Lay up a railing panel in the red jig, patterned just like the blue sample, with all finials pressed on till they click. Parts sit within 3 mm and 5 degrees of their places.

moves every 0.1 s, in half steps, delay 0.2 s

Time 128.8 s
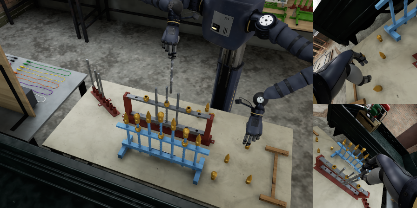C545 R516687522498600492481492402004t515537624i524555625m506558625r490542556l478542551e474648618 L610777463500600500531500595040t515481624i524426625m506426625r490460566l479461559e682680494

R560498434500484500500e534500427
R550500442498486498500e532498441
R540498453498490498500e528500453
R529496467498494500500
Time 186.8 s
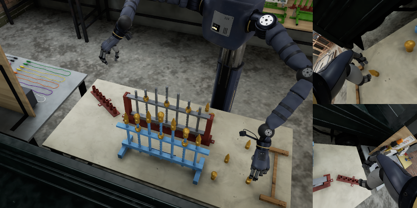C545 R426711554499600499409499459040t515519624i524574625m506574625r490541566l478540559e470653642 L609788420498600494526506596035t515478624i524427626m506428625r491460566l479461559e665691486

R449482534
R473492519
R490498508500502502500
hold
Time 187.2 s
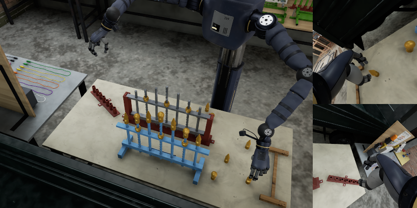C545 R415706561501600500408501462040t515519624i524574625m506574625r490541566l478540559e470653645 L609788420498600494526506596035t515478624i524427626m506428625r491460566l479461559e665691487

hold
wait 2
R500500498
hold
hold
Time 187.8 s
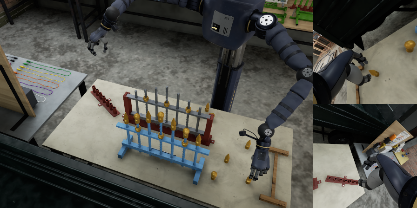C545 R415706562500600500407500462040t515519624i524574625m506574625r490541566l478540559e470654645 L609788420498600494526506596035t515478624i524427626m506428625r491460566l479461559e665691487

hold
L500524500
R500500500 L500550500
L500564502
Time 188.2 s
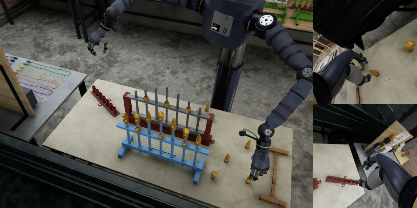C545 R415706562500600500407500462040t515519624i524574625m506574625r490541566l478540559e470654645 L609789420498600494526506596035t515478624i524427626m506428625r491460566l479461559e664692487

L500562500
L500550500
L500534500e478520501
L502516500
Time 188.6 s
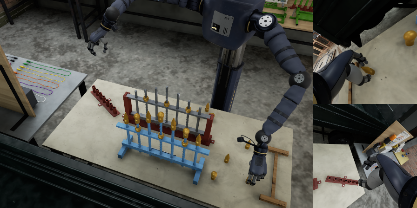C545 R415706561500600500407500462040t515519624i524574625m506574625r490541566l478540559e470654645 L609801420498600495526506597035t515478624i524427626m506428625r491460566l479461559e659698487

L500504500
hold
Lt500497500i500506499m500504500
Lt500496500
Li500506499m500504500
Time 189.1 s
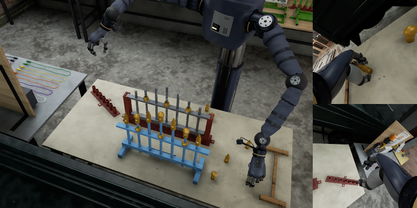C545 R415706561500600500407500462040t515519624i524574625m506574625r490541566l478540559e470654645 L609804420498600494526506596035t515478624i524427626m506428625r491460566l479461559e656701487

Lt500497500i500504500m500504500
Lt500497500i500504500m500504500
Lm500504500
Lt500497500i500504500m500504500
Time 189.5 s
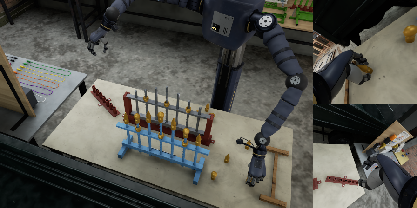C545 R415706561500600500407500462040t515519624i524574625m506574625r490541566l478540559e470654645 L609804420498600494526506596026t515474624i524434625m506432625r491460566l479461559e656701487

Lt500497500i500504500m500504500
Lt500497500m500504500
Lt500497500i500504500m500504500
Lt500501500i500504500m500504500
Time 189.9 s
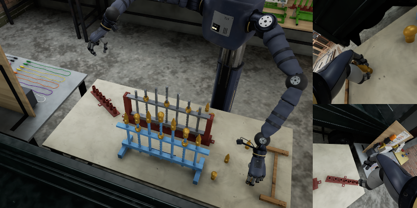C545 R415706561500600500407500462040t515519624i524574625m506574625r490541566l478540559e470654645 L609804420498600494526506596018t515471624i524439625m506437625r491460566l479461559e656701487

Lt500499500i499500500m500501500
Lt500493498i499502499m500502498r500500499l500500499
Li499501499m500501499r500500497l500500498
Lt500492498i500503499m500503499l500500497
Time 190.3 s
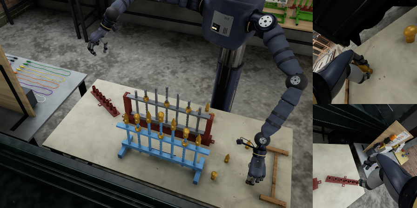C545 R415706561500600500407500462040t515519624i524574625m506574625r490541566l478540559e470654645 L609804420498600494526506596015t515471624i524442625m506441625r491460566l479461559e656701487

Lr500500497
Ll500500498
Lm500504498r499499498
hold
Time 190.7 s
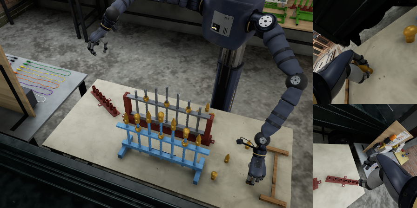C545 R415706562500600500407500462040t515519624i524574625m506574625r490541566l478540559e470654645 L609804420498600494526506596011t515468623i524442625m506440625r491460563l479460557e656701487

L500498500
L500480500
L498458504t501495499r500499499l501499499
L485442517t501494499m499505498r500499498l500499498
L471440535500502500500t501493499i499502500r500499497
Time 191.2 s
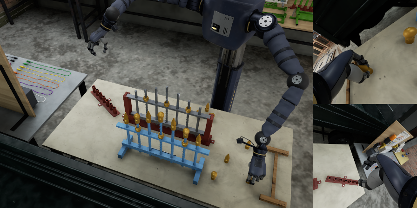C545 R415706561500600500407500462040t515519624i524574625m506574625r490541566l478540559e470654645 L609801420498600494526506596011t515468623i524442625m507440625r490459561l478460556e657700487

L458436549500504500500t501492498i499503499m499506497l500499498
L450436560t501491497i499505498m500507497r500499497l500499498
L444436564500504500500t500489497i499506498m500508497
L444436566t500488497m500509497r500499498l500500498e510472498
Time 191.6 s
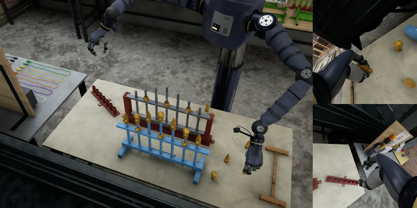C545 R415706561500600500407500462040t515519624i524574625m506574625r490541566l478540559e470654645 L603788428498600494527507596010t516467624i523442625m506441625r490458558l478459553e664693487

L446434564502506500500
L446434562502506500500
L446436562502506500500
L444434562500506500500
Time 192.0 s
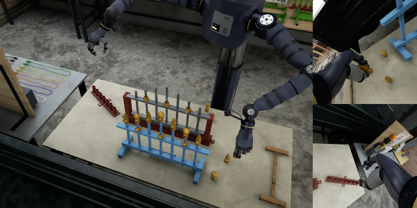C545 R415706561500600500407500462040t515519624i524574625m506574625r490541566l478540559e470653645 L590773444498600494531506595009t515466624i523443625m506441626r490457556l478459551e667686487

L444432562500508500500
L446434562502508500500
L446436562502508500500e471484485
L444438564500508500500e463488483
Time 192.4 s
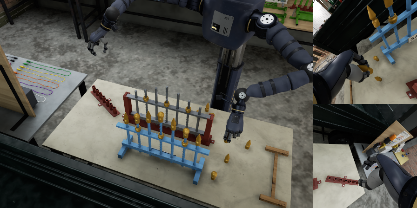C545 R415706561500600500407500462040t515519624i524574625m506574625r490541566l478540559e470654645 L579760456498600494535507594009t515466624i523443625m506441626r490457556l478459551e666685486

L442440566500506500500e455496484
L442444570502506500500e447500484
L442450572500506498500e435500482
L443456576500506498500e429500482
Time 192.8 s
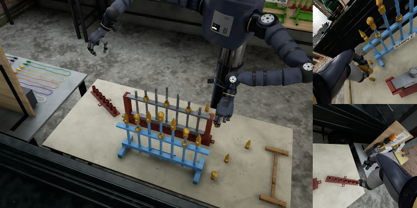C545 R415706561500600500407500462040t515519624i524574625m506574625r490541566l478540559e470654645 L568747470497600494539506592009t515466624i523443625m506441626r490457556l478459551e659683483

L443464578m500509495e420506487
L446474574500502500500e418506491
L458490559
L471502539
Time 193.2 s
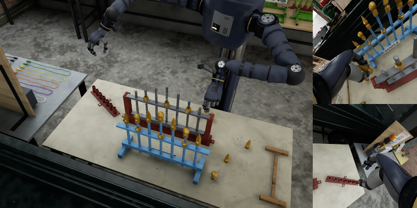C545 R415706561500600500407500462040t515519624i524574625m506574625r490541566l478540559e470654645 L556738486498600494542506590009t515466624i523443625m506441626r490457556l478459551e644683479

L487506518
hold
L502500500
hold
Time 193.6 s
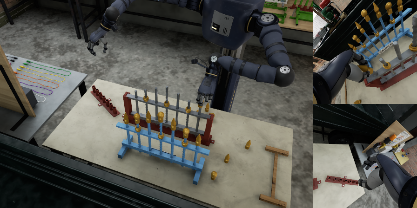C545 R415706561500600500407500462040t515519624i524574625m506574625r490541566l478540559e470654645 L550738494498600494543506590009t515466624i523443625m506441626r490457556l478459551e633685479

L500502500
L500508500
L502514498
L502518498
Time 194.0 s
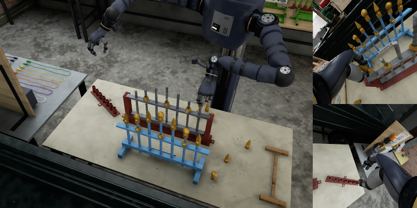C545 R415706561500600500407500462040t515519624i524574625m506574625r490541566l478540559e470654645 L550738493498600494543506590009t515466624i523443625m506441626r490457556l478459551e633685479

L502520498i500504499m499510495
L500520500
L500518500
L500510502
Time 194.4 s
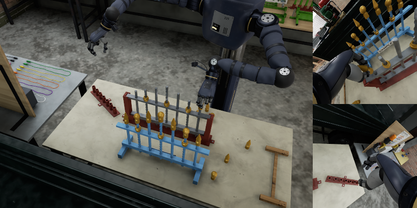C545 R415706561500600500407500462040t515519624i524574625m506574625r490541566l478540559e470654645 L551742493498600494542506590009t515466624i524443625m506441626r490457556l478459551e633687479

hold
hold
hold
L500508500t502478491i498509496m500515491r500500501l501500501
L500514500t504465482i496516493m499521487
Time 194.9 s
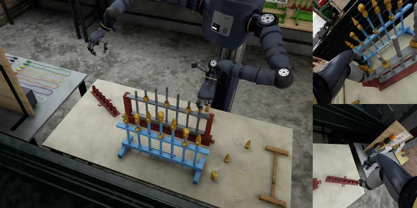C545 R415706561500600500407500462040t515519624i524574625m506574625r490541566l478540559e470654645 L551744493498600494543506590009t515466624i524443625m506441626r490457556l478459551e633688480

L502520500t505461478i496518491m498524485
L502524500r500500499
L502530498l500500499
L502534500t505462478i494518491m498522488
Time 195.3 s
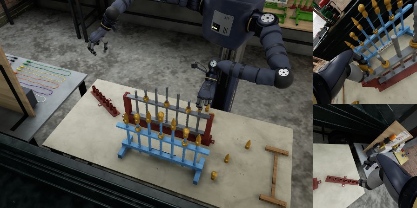C545 R415706562500600500407500462040t515519624i524574625m506574625r490541566l478540559e470653645 L550745493497600493542508590007t515464623i525444625m507440625r490457557l478459552e633689480

L502534500
hold
Li491513493
hold
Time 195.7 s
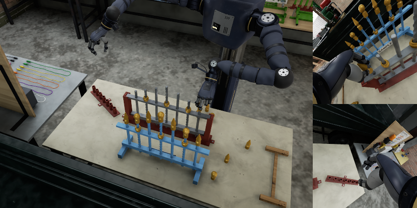C545 R415706562500600500407500462040t515519624i524574625m506574625r490541566l478540559e470654645 L550745493496600492542509590004t515462622i529448623m506439626r490458556l478459551e633690480

Lt505467482i492513493m499523488r500499500l500499500
L506520492506500496500t506474488i495514494m501520491e504494498
L506508492t506478491i497512495m502518493
R500502490 L506498494t506481492i497511495m502517493
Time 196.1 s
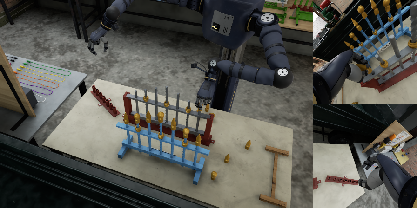C545 R415706563500600500407500462040t515519624i524574625m506574625r490541566l478540559e470654645 L550745494496600492543509590005t512461621i524444624m504438625r490457556l478458551e633690480

L502492496t504483493i496510496m501516493
L502490498t503484494i496509497m500515494
Lt503485494i496508497m500514494
R500498504 L500492500t503486495m500513494
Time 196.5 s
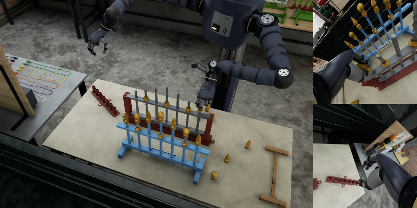C545 R415707561500600500407500462040t515519624i524574625m506574625r490541566l478540559e470654645 L551745494498600495543505590006t514462622i526444625m505438626r490457556l478458551e633688480

Li496507497
Lt503486495m501512495
R502500500 L498502500i497507497
L498506502t502487495
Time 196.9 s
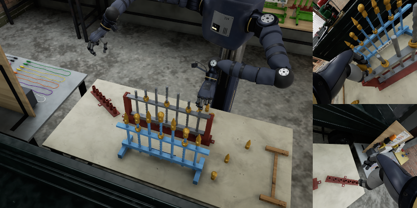C545 R415706561500600500407500462040t515519624i524574625m506574625r490541566l478540559e470654645 L551744494497600495543506590006t513462623i525444625m504439626r490457556l478458551e633688479

hold
hold
hold
L500500502
hold
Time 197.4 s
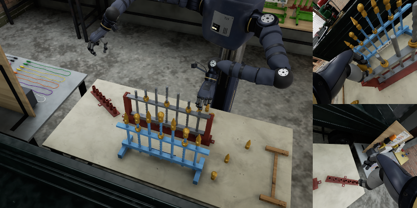C545 R415706561500600500407500462040t515519624i524574625m506574625r490541566l478540559e470654645 L550745494498600495543506590007t514463623i524443625m505439626r490457556l478458551e633688480

L500502504
hold
Li498506498m501510496
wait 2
L500502500t501486495
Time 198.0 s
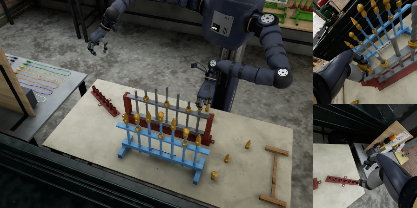C545 R415706561500600500407500462040t515519624i524574625m506574625r490541566l478540559e470654645 L550745494497600494543506590007t514463623i524443625m505439626r490457556l478458551e632689480

Lt501489496i498505498m500508496
Lt500496499i499502500m500503499
Lt500501500i500499500m500499500
Lt500502500i500498500m500498500
Lt500504500i500496500m500496500
Lt500505500i500495500m500495500
Lt501512501i501486500m501489500r500502503l501502502
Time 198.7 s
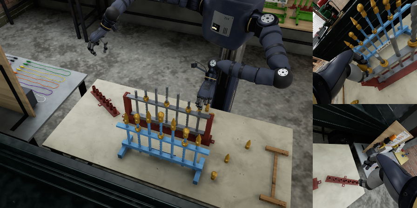C545 R415706562500600500407500462040t515519624i524574625m506574625r490541566l478540559e470654645 L550745494498600495543506590009t513464623i524442625m505438626r490457556l478458551e632689480

L500500498t501510501i500485500m501489499r500501503l501503504
Li500486500m502489499r500502506l500502504
Li499496500m501489500r500501503l500501503
Lt501501500i499502500m501490501
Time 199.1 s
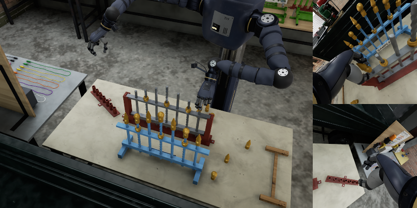C545 R415706562500600500407500462040t515519624i524574625m506574625r490541566l478540559e470654645 L550745495498600495543505590027t514474624i525431625m506434624r490458558l478460553e633689480

Lm501490502r500500502l501500502
Li500503501m501489503
hold
Li500501500m501488503r500500502l500500502
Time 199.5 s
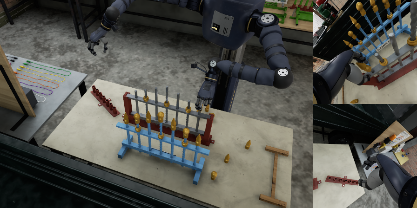C545 R415706562500600500407500462040t515519624i524574625m506574625r490541566l478540559e470654645 L551746495498600496543505590032t515477624i524428625m506432623r490459562l478461556e633689480

L496490494
L496468494m501488504r500500502l500500502
L496444492m501488503
L496426492m500487503r500501501
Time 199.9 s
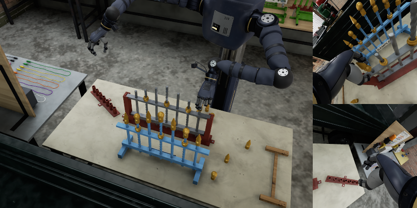C545 R415706562500600500407500462040t515519624i524574625m506574625r490541566l478540559e470654645 L551746495498600496543504590032t515477624i524429625m507431624r490459564l479461558e633689480

L496422494t500502500i500499500m500485502e496462494
L490436504496502502500e488468494
L483456517496506502500m500485502e478480497
L472484547498514502500m500490502e460500501
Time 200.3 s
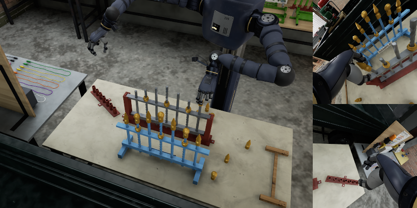C545 R415706562500600500407500462040t515519624i524574625m506574625r490541566l478540559e470654645 L551734495498600496543504590032t515477624i524429625m507430625r490460566l479461559e633683479

L460502573498518502500e440508504
L463528589500520500500m501500500
L473550591500520500500m500509498
L487578584502520500500m500511498r499500500
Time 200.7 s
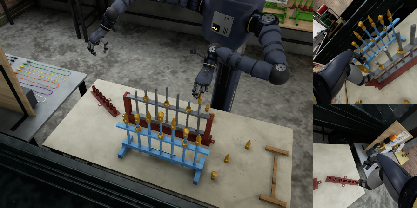C545 R415706561500600500407500462040t515519624i524574625m506574625r490541566l478540559e470654645 L545729504497600495550506586042t515479624i524428625m506416627r490460566l479461559e624682479

L493610582508520498500
L484504497500500498500t500502500i500498500m500502499r498501498e498498500 B500500500
L473488473502496498500r498503495e512484494
Lm500499500r500501499e514478492
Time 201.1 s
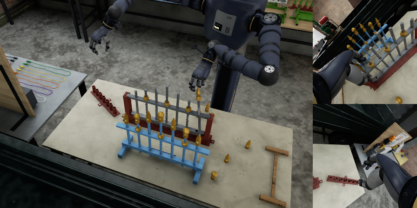C545 R418704561499600500407499462040t515519624i524574625m506574625r490541566l478540559e470653645 L546734518492599489558514580037t515479624i524428625m506426626r491457570l479461559e614688482

hold
R518484499 L518492499
L514494500
L503486484502498500500
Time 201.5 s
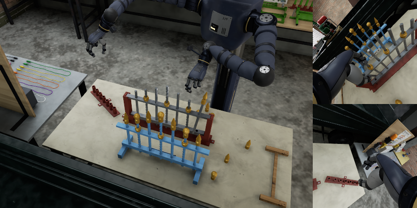C545 R413708561501600500407501462040t515519624i524574625m506574625r490541566l478540559e470654645 L540733515494599489557512581040t515481624i524426625m506425625r490460566l479461559e614686481

L497474462502494500500
R494506502 L498460440502492504500
L506452428502492506500
R508494502 L524450433504488508500
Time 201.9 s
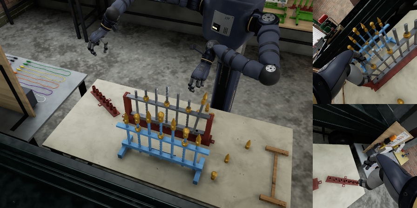C545 R415706561500600500407500462040t515519624i524574625m506574625r490541566l478540559e470653644 L543729511493599490555512583040t515481624i524426625m506426625r490460566l479461559e618684480

L536452449504484510500
L549464470502480508500
L560482492502476506500e548488498
L558498504502478506500
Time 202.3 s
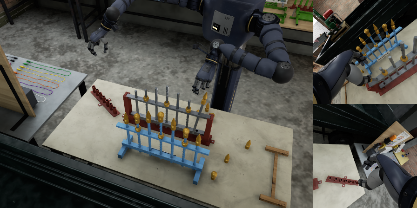C545 R416706561500600500407500462040t515519624i524574625m506574625r490541566l478540559e470653645 L546719498488599492546513588040t515481624i524426625m506426625r490460566l479461559e631679478

L548508508500482504500
L530510507
L512506504500496500500
hold
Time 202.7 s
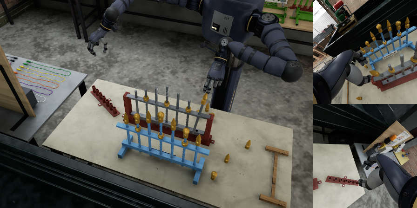C545 R415706561500600500407500462040t515519624i524574625m506574625r490541566l478540559e470653645 L558717497485598491532513594040t515481624i524426625m506426625r490460566l479461559e639678478

hold
hold
hold
L494514498
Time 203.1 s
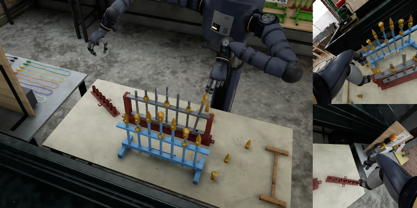C545 R415706561500600500407500462040t515519624i524574625m506574625r490541566l478540559e470653645 L559718497485598491530513594040t515481624i524426625m506426625r490460566l479461559e640679478

L484528499
L482540497
L486546496
L490550496
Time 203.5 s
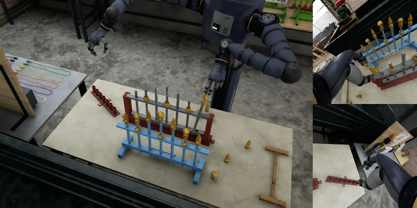C545 R415706561500600500407500462040t515519624i524574625m506574625r490541566l478540559e470653645 L558721497485598491530513594040t515481624i524426625m506426625r490460566l479461559e638681478

L494548496
L496540496e498510502
L496528498e496508502
L496512498e500504500
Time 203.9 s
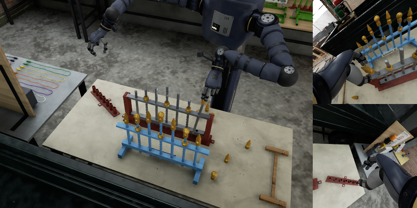C545 R415706561500600500407500462040t515519624i524574625m506574625r490541566l478540559e470653645 L555731496485599491530513594040t515481624i524426625m506426625r490460566l479461559e637686479

hold
hold
Lt500496500i500504500m500504500
Li500505500m500505500
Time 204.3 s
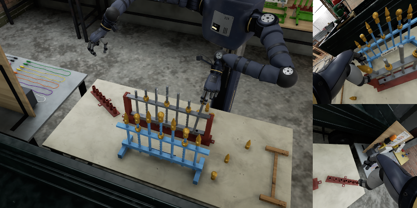C545 R415706561500600500407500462040t515519624i524574625m506574625r490541566l478540559e470654645 L554735496485599491530513594040t515481624i524426625m506426625r490460566l479461559e637687479

Lt500496500m500505500
Lt500497500i500505500m500505500
Lt500497500i500504500m500505500
Li500505500m500505500
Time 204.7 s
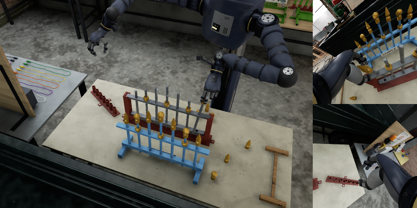C545 R415706561500600500407500462040t515519624i524574625m506574625r490541566l478540559e470654645 L555735496485598491530513594031t515477624i524431625m506431625r490460566l479461559e637687479

Lt500497500i500505500m500505500
Lt500497500i500505500m500505500
Lt500497500i500505500m500505500
Lt500496500i500505500m500505500
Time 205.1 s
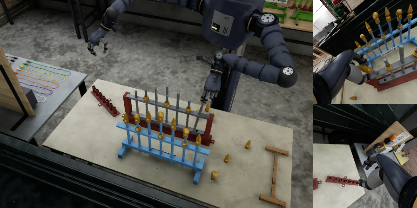C545 R415706561500600500407500462040t515519624i524574625m506574625r490541566l478540559e470654645 L555735496485598491530513594022t515474624i524437625m506437625r490460566l479461559e637687479

Lt500496500i500505500m500500499
Li500505500m500499500
Lt500501500i499501500m500501500
Lt500494499i499504498m500505499r500500499
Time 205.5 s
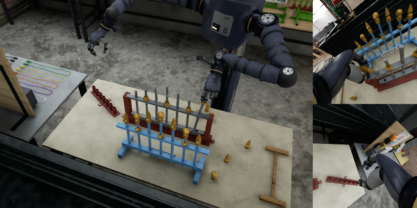C545 R415706561500600500407500462040t515519624i524574625m506574625r490541566l478540559e470653645 L555735496485598491530513594015t515470624i524441626m506440625r490460566l479461559e637687479

Lr500500497l500500498
Lt501493498i499504498m500505498
Li499503499r500500497l501500497
Lr500499497
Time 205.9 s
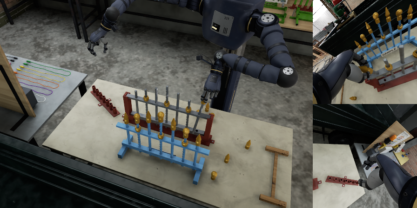C545 R415706561500600500407500462040t515519624i524574625m506574625r490541566l478540559e470654645 L555735496485598491530513594012t515469624i524443625m507440626r490460564l478461558e637687479

Lt500494499m499506498l501499498
L500500502500500498500r500499498l500499498
L494498504498500494500
L490494506498498490500
L488488508498498490500t501492498i500504500m500507497
